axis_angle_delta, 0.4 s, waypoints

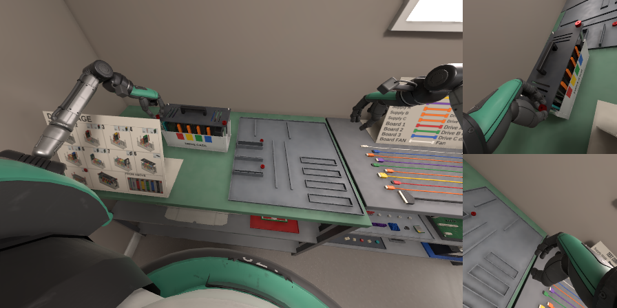R 609 -274 236, 0 -1 -100, 96 27 0, 28, tips 15 25 124, 24 68 125, 7 68 125, -10 40 66, -21 39 60. L 514 477 183, 0 2 -100, -86 50 1, 10, tips 15 -33 125, 23 -58 125, 6 -58 126, -10 -40 58, -21 -40 53. Base. Head 17 49. Camera 85 23 572, 61 19 -77, 28 -96 -1

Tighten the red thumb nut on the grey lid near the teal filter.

right position: 0.1 0.0 0.0; rotation: 0.38 0.92 0.07 0.1; thumb: 0.0 0.0 0.0; index: 0.0 -0.1 0.0; middle: 0.0 0.0 0.0; ring: 0.0 0.0 0.0; little: 0.0 0.0 0.0
left position: -0.1 0.0 -0.1; rotation: -0.01 0.00 -1.00 36.9; gripper: 0.0; thumb: 0.0 -1.5 -0.5; index: -0.1 0.7 -0.2; middle: 0.0 0.7 -0.3; ring: 0.0 -0.1 -0.2; little: 0.0 -0.1 -0.2
base: 0.0 0.0 0.0
head: 0.0 -0.1
